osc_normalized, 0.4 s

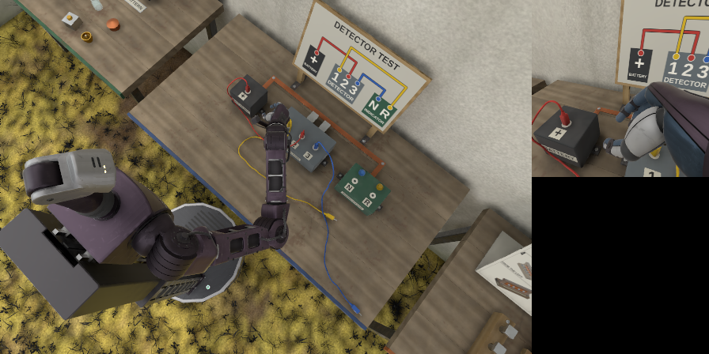R 575 3 189, 6 65 -76, 100 -1 7, 15, tips 13 20 104, 13 59 105, 5 36 62, -9 34 56, -18 33 50. Base. Camera 178 -332 1204, 21 17 -96, 67 -74 1

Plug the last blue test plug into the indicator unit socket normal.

[-0.230, -0.545, 0.126, -0.355, -0.130, -0.058, 0.63, 0.000, 0.000, 0.000, 0.000, 0.000, 0.000, 0.000, 0.000, 0.000, 0.000, 0.000, 0.000, 0.000, 0.000, 0.000, 0.000, 0.000, 0.000]
